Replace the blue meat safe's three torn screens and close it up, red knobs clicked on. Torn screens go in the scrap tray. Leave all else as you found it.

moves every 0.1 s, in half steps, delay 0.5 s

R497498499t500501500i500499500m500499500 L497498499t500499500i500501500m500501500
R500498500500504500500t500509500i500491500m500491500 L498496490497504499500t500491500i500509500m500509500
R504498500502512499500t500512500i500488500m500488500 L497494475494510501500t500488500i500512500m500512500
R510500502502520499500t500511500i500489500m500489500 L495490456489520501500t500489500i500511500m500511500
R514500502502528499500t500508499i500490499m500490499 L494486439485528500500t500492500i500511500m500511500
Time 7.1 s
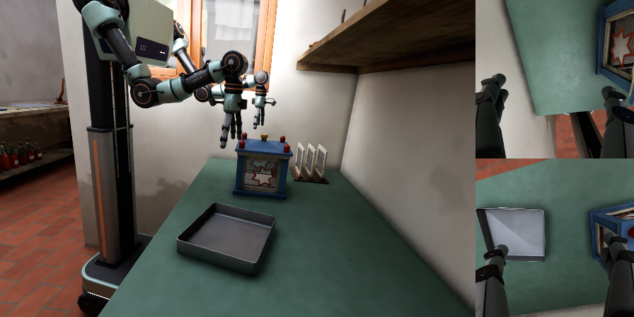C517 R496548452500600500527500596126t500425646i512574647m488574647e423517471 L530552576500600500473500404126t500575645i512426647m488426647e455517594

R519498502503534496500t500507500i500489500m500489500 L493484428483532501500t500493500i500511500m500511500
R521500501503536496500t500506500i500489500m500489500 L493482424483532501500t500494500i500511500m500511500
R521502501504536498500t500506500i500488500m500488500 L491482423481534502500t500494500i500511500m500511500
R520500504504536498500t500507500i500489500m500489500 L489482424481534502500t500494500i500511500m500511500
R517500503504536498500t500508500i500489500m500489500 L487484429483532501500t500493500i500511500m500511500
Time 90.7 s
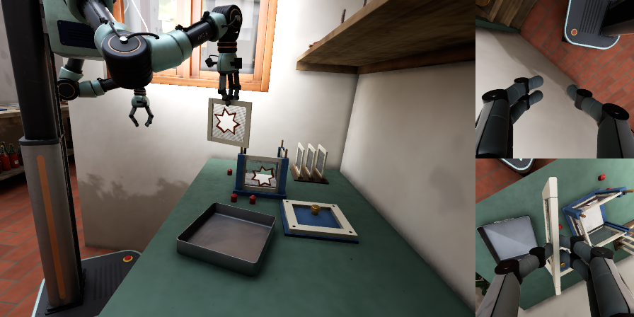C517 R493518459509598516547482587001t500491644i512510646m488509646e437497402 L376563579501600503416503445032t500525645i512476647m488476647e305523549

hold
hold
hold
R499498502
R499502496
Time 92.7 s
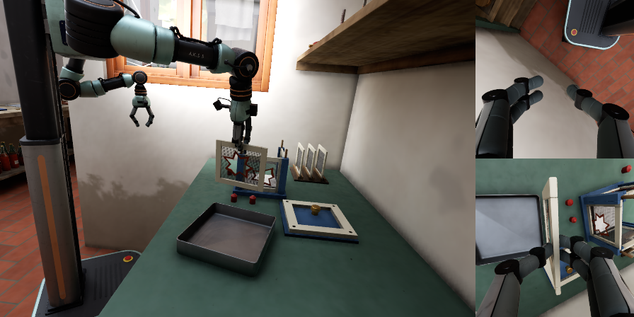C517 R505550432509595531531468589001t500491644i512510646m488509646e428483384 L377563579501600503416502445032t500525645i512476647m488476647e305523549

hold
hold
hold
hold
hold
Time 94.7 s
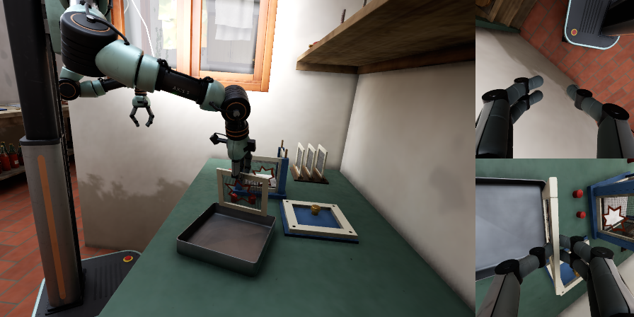C517 R506570424515590542531456584001t500491644i512510646m488509646e423492388 L377563579501600503416502445032t500525645i512476647m488476647e305523549

R482546457t500489500i500510500m500511500
R485554462t500485500i500513500m500513500
R488556471m500511500
R489556475t500494500
R490554480
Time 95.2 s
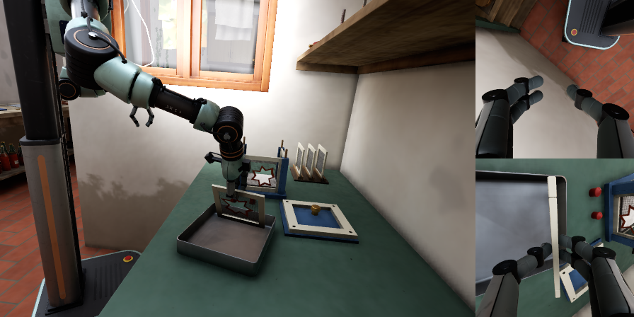C517 R504581418515590541531456584007t500488645i512512646m488512647e422497391 L377563579501600503416502445032t500525645i512476647m488476647e305523549

R492546485
R494536487
R494520492
hold
R498498499
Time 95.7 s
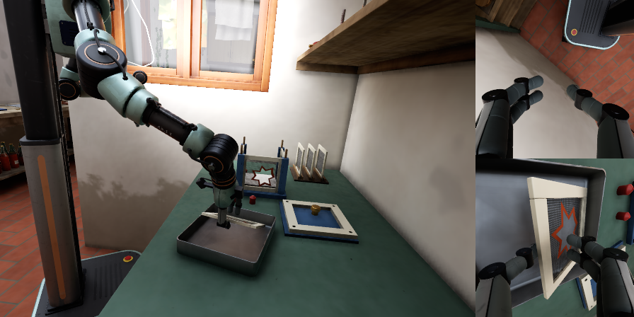C517 R500596408515590542531456584035t500473645i512525646m488525647e424503398 L377563579501600503416502445032t500525645i512476647m488476647e305523549

hold
hold
R494486492
R492470481
R491444476
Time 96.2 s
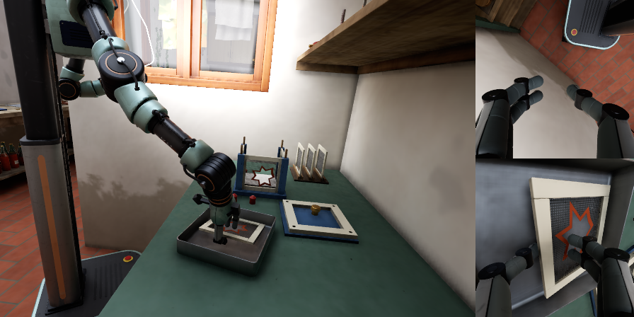C517 R499605405515590541531456584036t500473645i512526646m488526647e431505406 L378563579501600503416502445032t500525645i512476647m488476647e305523549

R492426485500502500500t500503500i500496500m500496500
R501420517500508506500t500504500m500495500
R511424552500516515500i500496500m500495500
R519436579496522518500t500504501i500496501m500496500
R522448595496526518500t500499500i500501500m500499500
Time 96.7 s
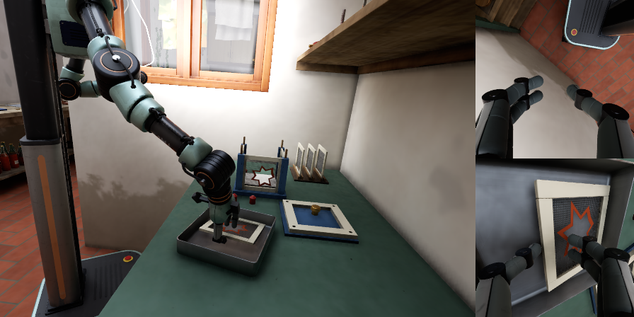C517 R498602403515590541531456585036t500473645i512526646m488526647e428504402 L378563579501600503416502445032t500525645i512476647m488476647e305523549

R518454600495528517500t500509497i500493498m500492498
R517456600493530515500t500502500i500498500m500499500
R511456598494532513500t500511497i500491498m500492498
R508454599493532510500t500518493i500485495m500486495
R508452601493530508500t500498502i500502501m500503501
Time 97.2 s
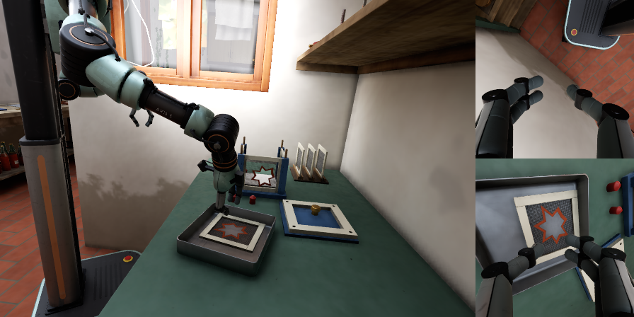C517 R500584410512592538543461581027t500477645i512521647m488521647e421496389 L377563579501600503416503445032t500525645i512476647m488476647e305523549

R505452602493530508500t500491503m500507502
R503452602494530506500
R501452597492528504500
R500452599494528505500
R499456601494530506500
